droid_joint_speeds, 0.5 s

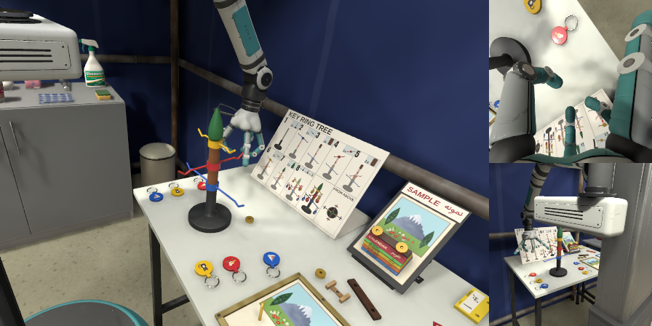R joints 3 67 79 0 44 11, 613 -32 884, -18 1 -98, 96 -23 -18, 49, tips 0 -33 134, 112 -36 130, 19 26 133, -19 26 134, -113 -36 129. Torso joints 879. Base. Camera 35 -673 1291, 62 64 -45, 76 -64 11

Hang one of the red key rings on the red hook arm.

[-0.13, 0.05, 0.42, 0.02, -0.70, 0.55, 0.69, 0.000, 0.000, 0.000, 0.000, 0.000, 0.000, 0.000, 0.000, 0.000, 0.000, 0.000, 0.000, 0.000, 0.000, 0.000, 0.000, 0.000, 0.000, 0.000]
